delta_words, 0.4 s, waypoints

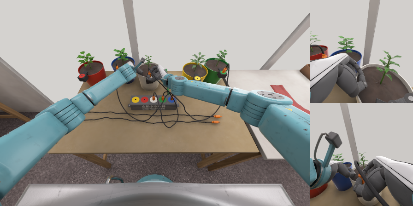R -38 437 508, -79 55 27, 20 -18 96, 1, tips 22 35 105, 18 58 107, 6 45 62. L -89 463 587, 51 70 50, 68 2 -73, 0, tips 18 -39 106, 20 -51 107, 7 -43 69. Base. Head 0 54. Camera 593, 0 81 59, 100 0 0

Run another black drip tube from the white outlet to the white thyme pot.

R right 3 down 16 away 3 cw 18 close 1t498518491i504483490m500499501 L left 1 down 9 near 1 tipnear 1t500499499i500502499m500500500 B500499500
